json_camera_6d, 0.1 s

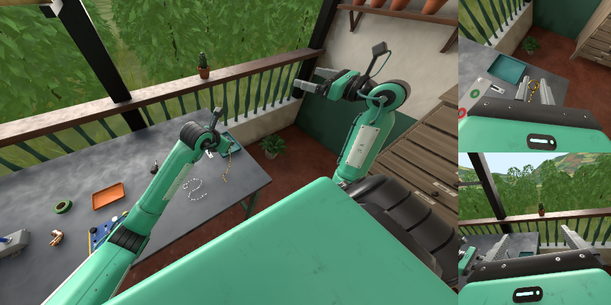R 261 -247 500, -63 -51 58, 77 -51 38, 110. L 0 -47 627, 46 -1 89, 74 56 -37, 24. Camera 1471, 0 -64 -77
{"right": {"position": [0.261, -0.247, 0.500], "rotation": [-0.102, -0.686, -0.720, 0.768, -0.514, 0.382], "gripper": 0.110}, "left": {"position": [0.000, -0.047, 0.627], "rotation": [0.495, -0.829, -0.261, 0.740, 0.559, -0.373], "gripper": 0.024}}

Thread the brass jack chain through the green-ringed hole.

{"right": {"position": [0.262, -0.247, 0.499], "rotation": [-0.102, -0.685, -0.722, 0.768, -0.515, 0.381], "gripper": 0.110}, "left": {"position": [0.000, -0.069, 0.601], "rotation": [0.496, -0.824, -0.272, 0.740, 0.566, -0.364], "gripper": 0.021}}
